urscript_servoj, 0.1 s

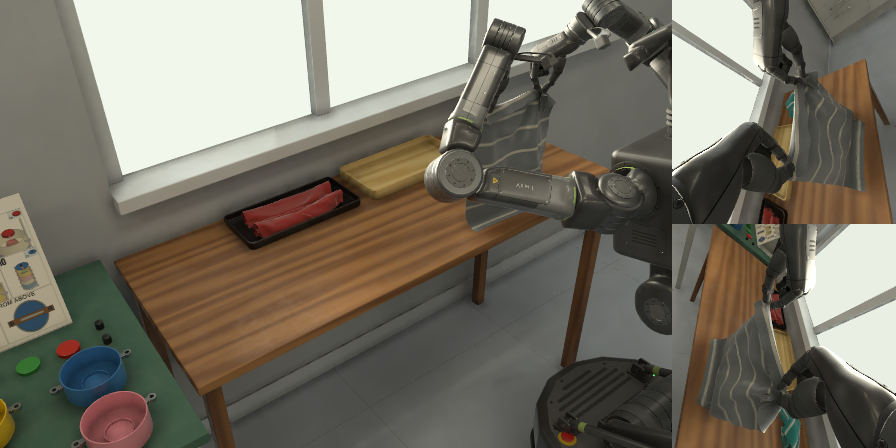R joints 128 17 -62 101 90 -95 34, 421 32 325, 17 -13 -98, 62 78 0, 0, tips 14 41 124, 16 55 125, 7 45 63, -10 43 56, -22 42 51. L joints 126 57 -59 111 106 -96 7, 422 215 326, 17 13 -98, -62 79 -1, 0, tips 20 -45 122, 16 -58 126, 6 -45 63, -10 -43 56, -22 -42 51. Torso joints 146. Base. Camera -542 1259 937, 71 -44 -55, -56 -82 -6
servoj([2.2315, 0.2924, -1.0815, 1.7691, 1.5662, -1.6602, 0.5860]) # right
rq_move(255) # right
set_thumb([0.014, 0.041, 0.124]) # right
set_index([0.016, 0.055, 0.125]) # right
set_middle([0.007, 0.045, 0.063]) # right
set_ring([-0.010, 0.043, 0.056]) # right
set_little([-0.022, 0.042, 0.051]) # right
servoj([2.2051, 0.9944, -1.0265, 1.9300, 1.8509, -1.6671, 0.1158]) # left
rq_move(255) # left
set_thumb([0.020, -0.045, 0.122]) # left
set_index([0.016, -0.058, 0.126]) # left
set_middle([0.006, -0.045, 0.063]) # left
set_ring([-0.010, -0.043, 0.056]) # left
set_little([-0.022, -0.042, 0.051]) # left
set_torso([0.146])
set_base([0.000, 0.000, 0.0000])

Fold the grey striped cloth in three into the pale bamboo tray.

servoj([2.1781, 0.3068, -1.0995, 1.7605, 1.5320, -1.6227, 0.5553]) # right
set_thumb([0.016, 0.049, 0.121]) # right
set_index([0.018, 0.044, 0.121]) # right
set_ring([-0.010, 0.043, 0.055]) # right
set_little([-0.021, 0.041, 0.052]) # right
servoj([2.1470, 0.9983, -1.0413, 1.9170, 1.8153, -1.6210, 0.0840]) # left
set_thumb([0.016, -0.049, 0.121]) # left
set_index([0.018, -0.045, 0.121]) # left
set_little([-0.021, -0.041, 0.051]) # left
